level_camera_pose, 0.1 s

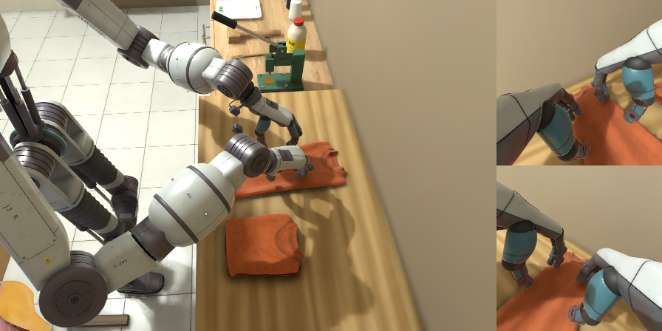R 106 860 626, 2 98 21, 96 -8 28, 56, tips 21 20 154, 30 96 155, 6 97 155. L 89 860 728, 6 98 -20, -100 6 -2, 56, tips 21 -20 153, 30 -96 154, 5 -96 155. Base. Camera 922, 0 80 60, 100 0 0
R527715406502598521596492528056t500500500i500500500m500500500 L522715432506598480400506498056t500500500i500500500m500500500 B500500500

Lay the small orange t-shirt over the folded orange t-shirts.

R526715406502598521596493528056 Li500501500
